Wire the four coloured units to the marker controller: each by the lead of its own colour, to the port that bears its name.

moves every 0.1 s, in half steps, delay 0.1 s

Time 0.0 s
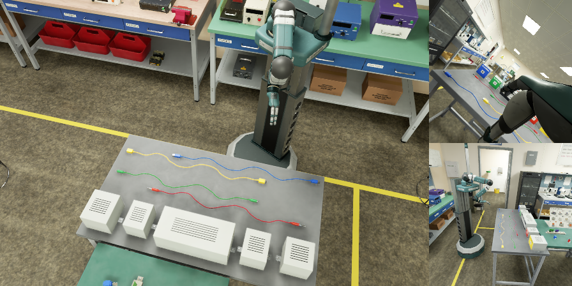C552 R577843548498588453486454412096t515488623i521606624m504606625e572747536

hold
Rm500498500
Ri498500500m500481499
Ri496500500m500456485
Ri495500500m501446462
Rm502460457
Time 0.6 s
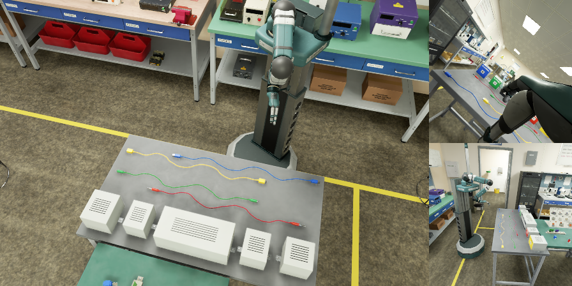C552 R577843548498588453486454412085t515488623i518605624m504571616e572747536

Ri498500500m502484470
Rm501496488
Rm500499494
Rt500501500i500499500m500500495
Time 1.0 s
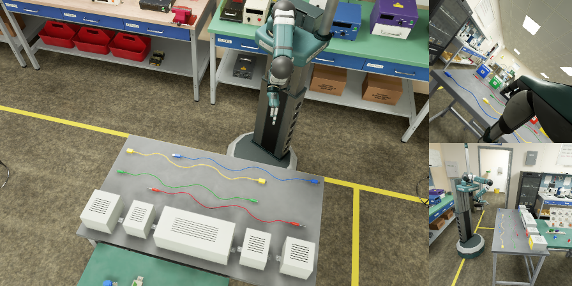C552 R577843548498588453486454412072t515488623i516605624m506544579e572747536

R507482479501498496500t500512501i500489501
R519454445503494492500t500513501i500487501
R525436422503494491500t500513499i500486495
R528432419506494489500t500511493i500486487
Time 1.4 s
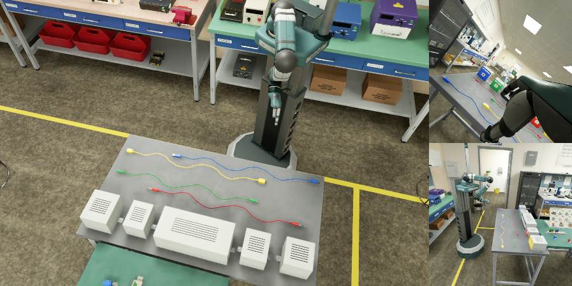C552 R580837541502589455487455412054t515500624i516593625m506544574e574738535

R529430423506496489500t500513485i500487484
R528428425506496489500t501510485i501490489
R529424430506498489500t501511489i501490495
R530422432506498489500t501511495i501491498
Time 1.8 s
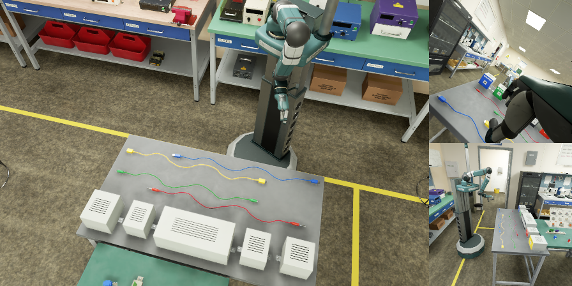C552 R587822524511591459486460409030t516515609i516575609m506544574e581707538

R531420437507500487500t501509498i501494499
R532418439507500487500t500502499i501495498
R533416444507500487500t500510496i502486494m500500497
R532412445508502488500t500499500i500500501m500500501
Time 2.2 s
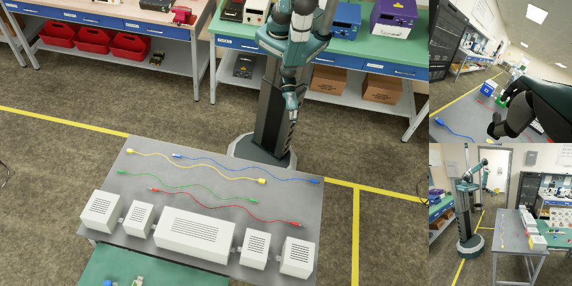C552 R594804510519591463483466407016t517524606i518566606m506544574e585681552

R533410448508502488500t500502500i500499501m500500501
R532410450508502488500t501498502i499507503
R532408450508502488500t500499501
R534408451508502488500
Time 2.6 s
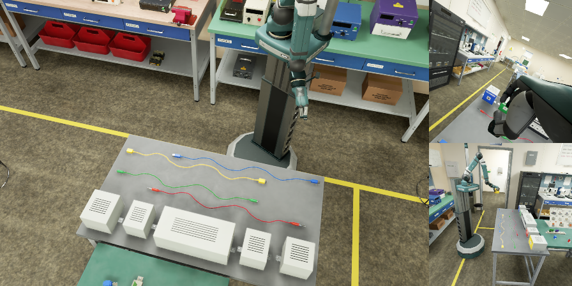C552 R601784499527591469479474406013t517527606i518566607m506544574e586664570

R534410451508504488500
R534410451510504489500
R534410451510504489500
R532410452508504490500
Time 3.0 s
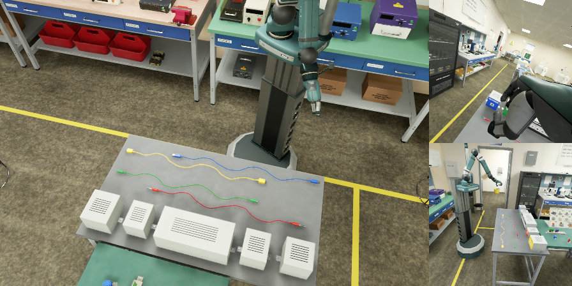C552 R609764488534590475475483405015t517526606i517568608m506544574e586656584

R523434466507504492500
R512470485
hold
hold
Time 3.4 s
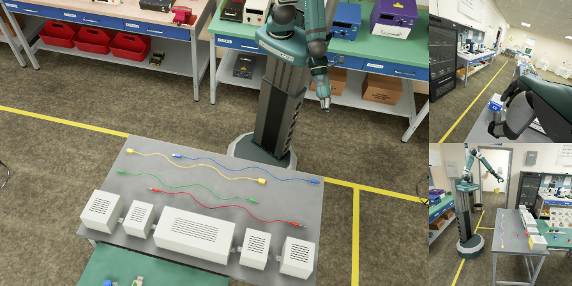C552 R613753483538590478472488405015t517526606i517568608m506544574e586654589

hold
hold
B501500500
B510500500
B524500500
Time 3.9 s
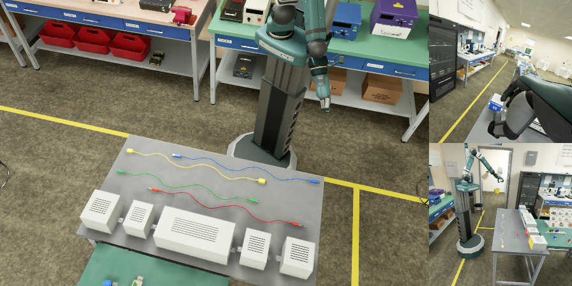C552 R613753483538590477472488405015t517526606i517568608m506544574e586654589

B538500500
B549500500
B555500500
B556500500
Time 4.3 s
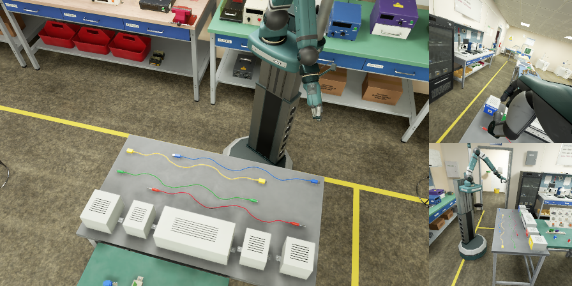C552 R601753469538590477472488405015t517526606i517568608m506544574e576654578

B550500500
B541500500
B528500500
B513500500
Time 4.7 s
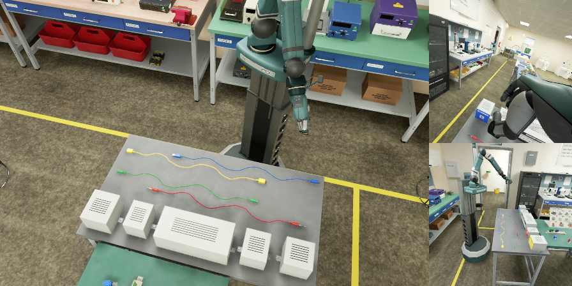C552 R587754454538590478472488405015t517526606i517568608m506544574e562654562

hold
hold
hold
hold
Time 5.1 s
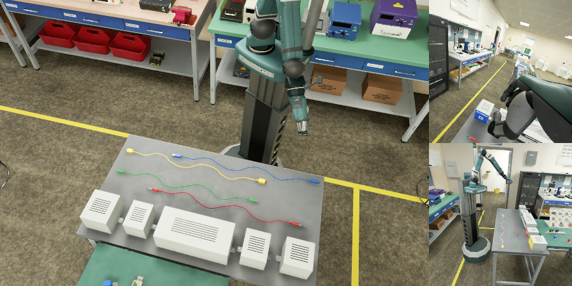C552 R587753454538590477472488405015t517526606i517568608m506544574e559654559

hold
hold
hold
hold
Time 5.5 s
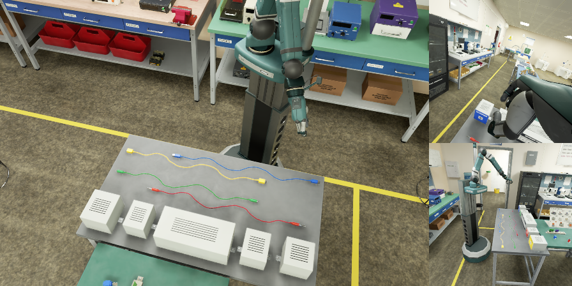C552 R586753453538590477472488405015t517526606i517568608m506544574e559654559

R498506499
R498512499e500512500
R500518500e499522502
R500524500e499528502
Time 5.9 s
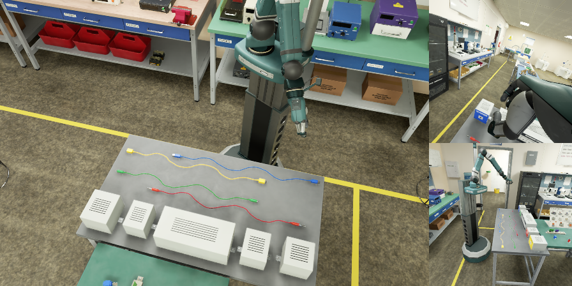C552 R586755453538590477472488405015t517526606i517568608m506544574e559655559

R500530500e499532502
R500536500e499538502
R500542500e500542500
R500548500e501544496
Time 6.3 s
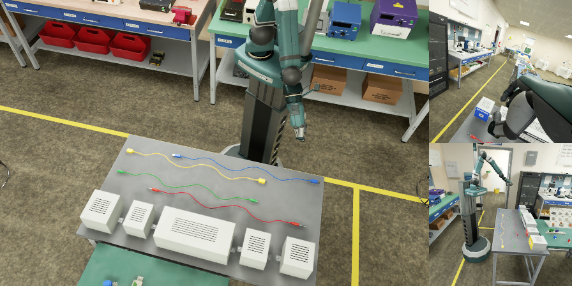C552 R586763453538590477472488405015t517526606i517568608m506544574e559662559

R499554502e500546494
R499548502e501544496
R500544500e501542498
R500540500e500542500
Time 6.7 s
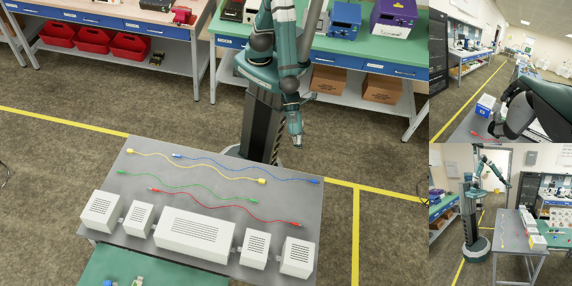C552 R586774453538590477472488405015t517526606i517568608m506544574e560672558

R500540500e499542502
R500540500e499542502
R500542500e500542500
R500542500e500542500
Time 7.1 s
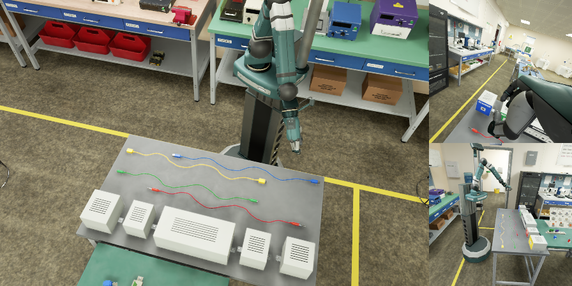C552 R586783453538590477472488405015t517526606i517568608m506544574e560681558

R500540500e499542502
R499542502e499542502
R497544501e500542500
R498542499e500542500
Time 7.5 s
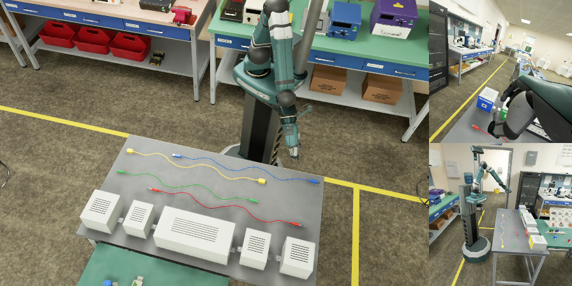C552 R586792453538590477472488405015t517526606i517568608m506544574e560690558

R500542500e501542498
R500538500e499540502
R500540500e500542500
R500540500e500542500
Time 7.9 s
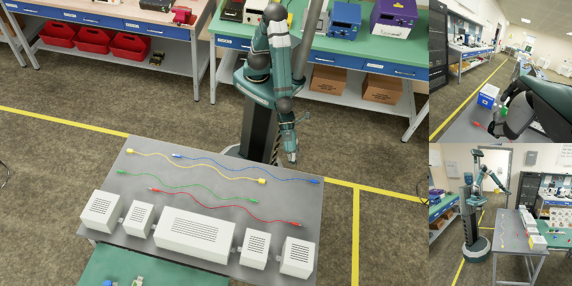C552 R586801453538590477472488405015t517526606i517568608m506544574e560699558

R500540500e500542500
R500542500e500542500
R499542502e500542500
R499540502e500540500
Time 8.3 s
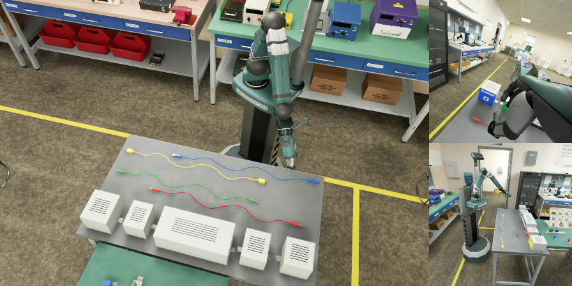C552 R586811453538590477472488405015t517526606i517568608m506544574e560709558

R500538500e500540500
R500542500e501542498
R500540500e500542500
R500542500e500542500
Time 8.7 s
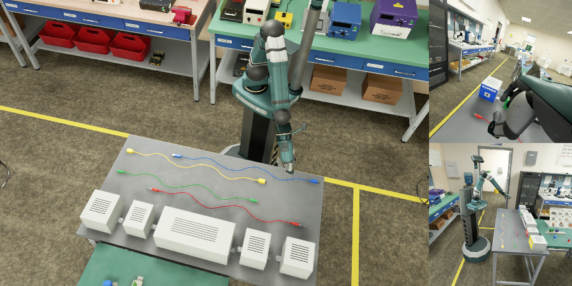C552 R586819453538590477472488405015t517526606i517568608m506544574e560717558

R500542500e500542500
R500542500e500542500
R500540500e500542500
R500538500e499540502
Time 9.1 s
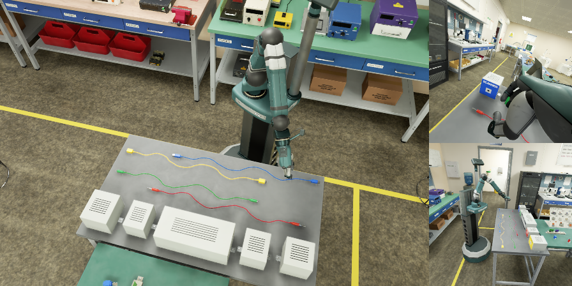C552 R586829453538590477472488405015t517526606i517568608m506544574e560727558

R499542502e500542500
R499542502e500542500
R498542499e500542500
R498540499e500542500
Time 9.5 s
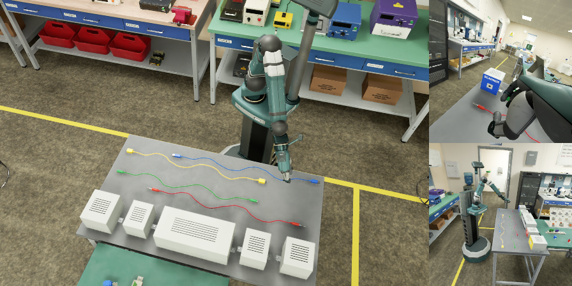C552 R586838453538590477472488405015t517526606i517568608m506544574e560736558

R500542500e500542500
R500544500e500542500
R500540500e500542500
R500534500e499540504
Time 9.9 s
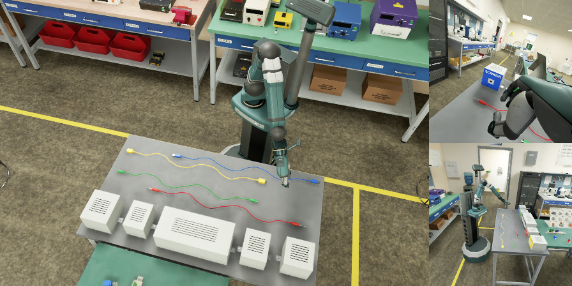C552 R586847453538590477472488405015t517526606i517568608m506544574e560745558

R500528500e499538508
R499522502e498530506
R500516500e499518502
R500510500
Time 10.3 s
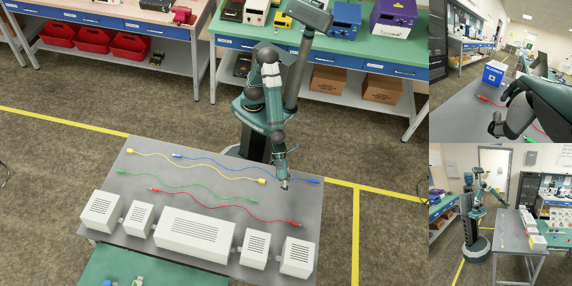C552 R586852453538590477472488405015t517526606i517568608m506544574e559753560

hold
hold
hold
R506514466494500500500
R512530430488500498500
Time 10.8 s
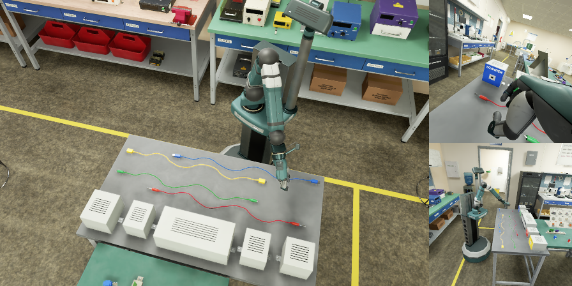C552 R586853453538590477472488405015t517526606i517568608m506544574e559754559

R513542420
R513544428
R512546434500500500500
R510552436502500501500
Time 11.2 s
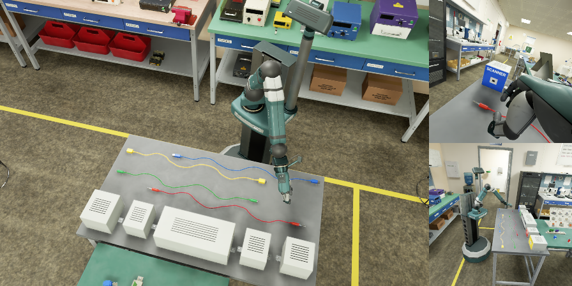C552 R589861438539588473472484405015t517526606i517568608m506544574e562762544

R507566443506500502500
R505572455506500500500
R503548473504500501500
hold
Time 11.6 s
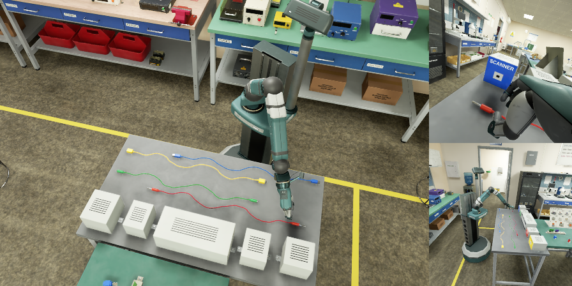C552 R591874426538590477472487405015t517526606i517568608m506544574e565773530

hold
hold
R512512485510498501500
R524522473520498503500
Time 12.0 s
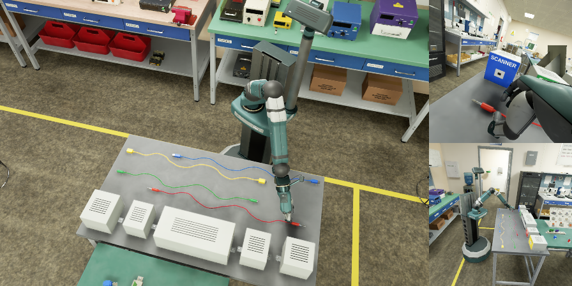C552 R591876425538590477473487405015t517526606i517568608m506544574e565775529

R524526474518498502500
R516524484512498502500
R509520493506498502500
R503522497
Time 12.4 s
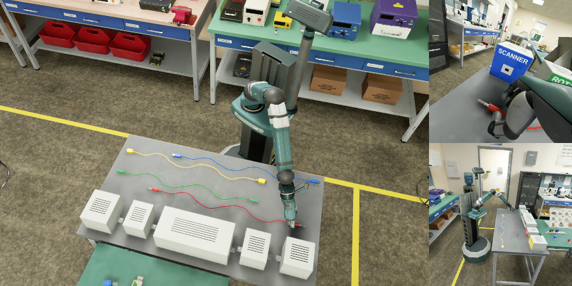C552 R596882420536593489474499403015t517526606i517568608m506544574e567781524

R502522501502500501500
R501518503
R499510502
hold
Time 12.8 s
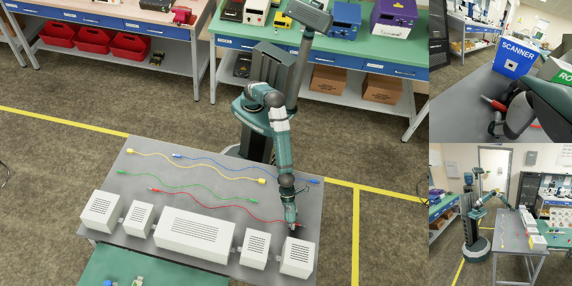C552 R596886420536593491475501403015t517526606i517568608m506544574e568784522

hold
R500500500
Rt500505500i500495500
hold
Rt501504500i501495500
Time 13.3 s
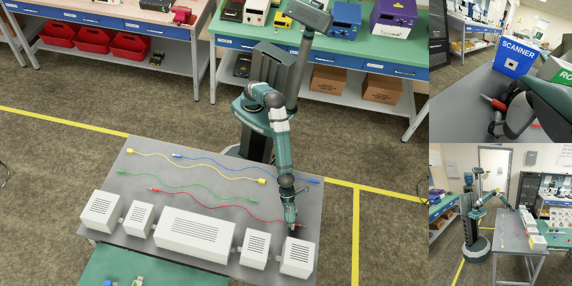C552 R596887420536593491475500403014t517527607i517567608m506544574e568784521

Rt501502500i501495500
Rt500502500i500495500
Rt500502500i500495500
Rt500503500i501495500
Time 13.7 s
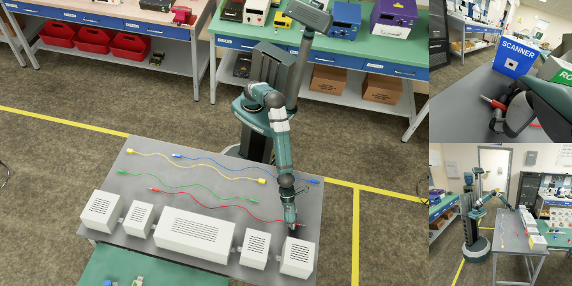C552 R596887420536593491475500403006t518531607i518560608m506544574e568784521

Rt500504500i500499500
Rt500500499i500499499
Rt500502498i500497498m500500497
hold
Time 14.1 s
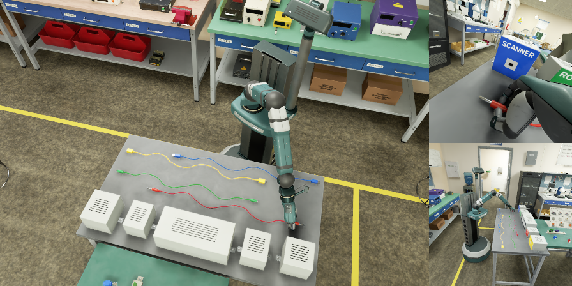C552 R596887420536593491475500403003t517533607i518558608m506544574e568784522

Rt501503498i501496498m500500497
Rt501503499m500500497
Ri501496498m500500497
Rm500500497
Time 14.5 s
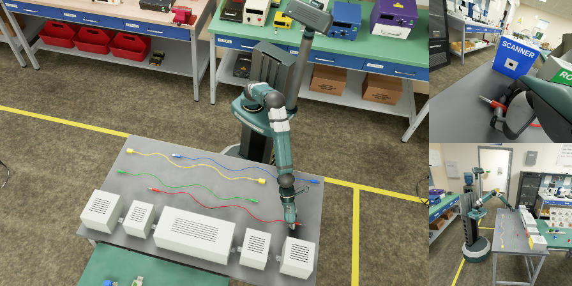C552 R596887420536593491475500403002t518534606i519557608m506544570e568784522

R500500500499502497500m500500497
R500500500495510490500
R499502502494518481500m500500497
R499502502492522476500
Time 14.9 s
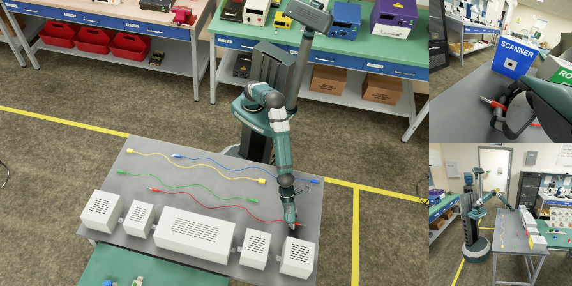C552 R597887420538592488472500404002t518533606i519557608m506544566e568784522

R499502502490522475500
R499502502488520475500
R499504502488520475500
R499504502486518474500
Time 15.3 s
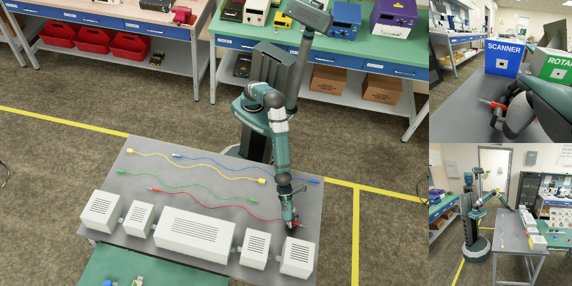C552 R597887420551582475457499410002t518534606i519557608m506544564e568784522

R500504500486516474500
R500502500491510484500
hold
hold
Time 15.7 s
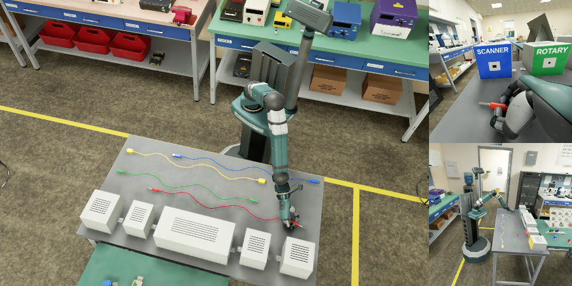C552 R597886419561570462447500416002t518533606i519557608m506544564e568785521

Rt500505498i501494498m500500501
Rt501510495i502489495
Rt501516491i503484490
Rt502518490i503482489m500501499
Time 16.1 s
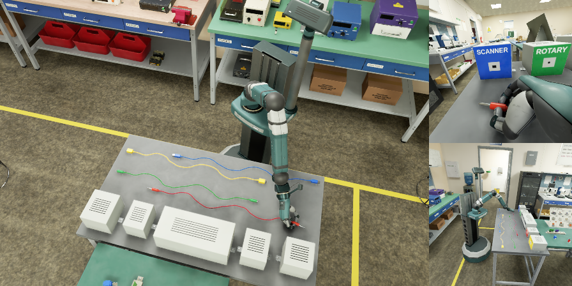C552 R597886419561570461447500416002t518533607i519557608m506544565e568785521

hold
Rt502518489m500501498
R499500502i504482488
R489486502503504499500
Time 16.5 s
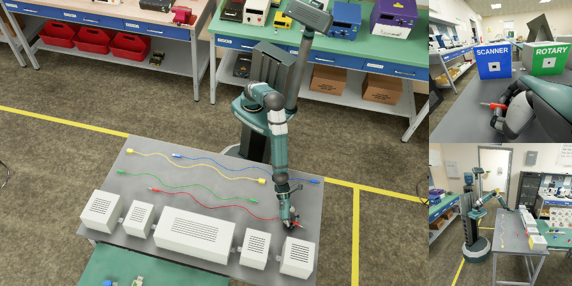C552 R597886419561570461447500415002t518533607i518557609m506545564e568785521

R473466503503506497500
R458446506504510495500t501515492i503486491m500500499
R446438509506514494500t500511495i502489494
R440434509506514494500t500509496i502491495
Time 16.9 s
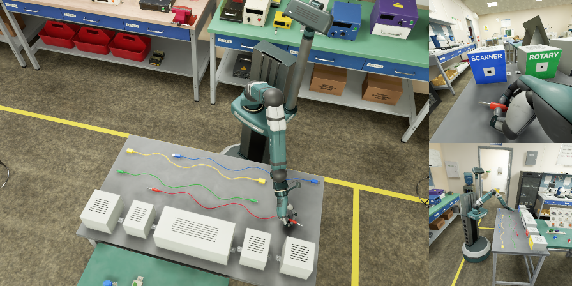C552 R592880420560569460443503418002t518534607i518557609m506545563e565780524

R433430508506516494500t501509495
R429426509506518494500
R425426510507518492500
R418430511509520493500t501510495i501490494
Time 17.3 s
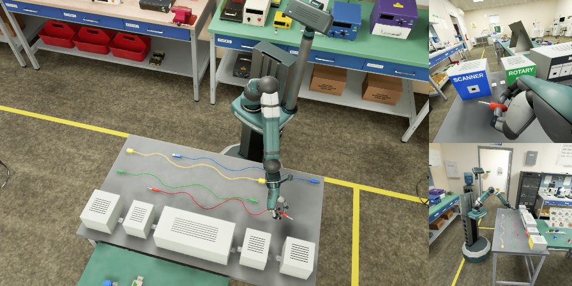C552 R578865422559568456434510426002t518534607i519557609m506545562e559770533

R412436514510522491500
R409446517508524490500t501511494i502489493
R404454519508526490500t501513493i503487492m500500501
R399464522510526491500t501514492i503486491
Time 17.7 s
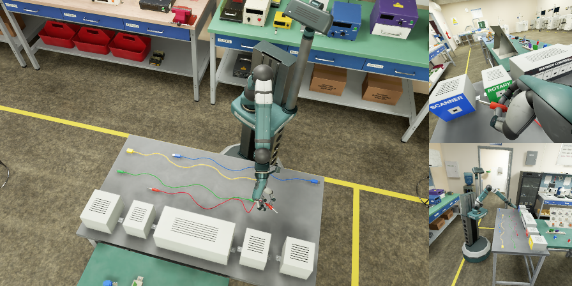C552 R560851425556567451423519439002t518534607i518557609m506545562e553762543

R397472523510528489500t502516491i504485490
R393482526508530488500t502517490i504483489
R395492529508530488500t502518489i504483488
R411496524505524491500
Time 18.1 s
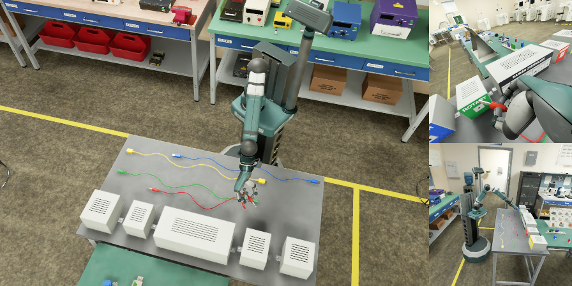C552 R538845429551566444415530457002t518534607i518556609m506545563e547759549

R430500518505518493500
R441502517505516493500
R438502519505518493500
R421506521505522491500
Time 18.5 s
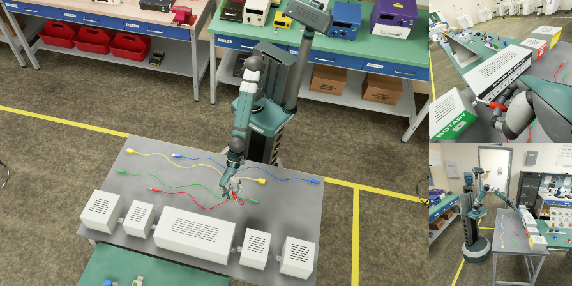C552 R522844434546565439411537473002t518534607i518556609m506545563e543758550

R404514526506528489500
R396524529505530487500
R398530530504530489500
R403538528506528489500
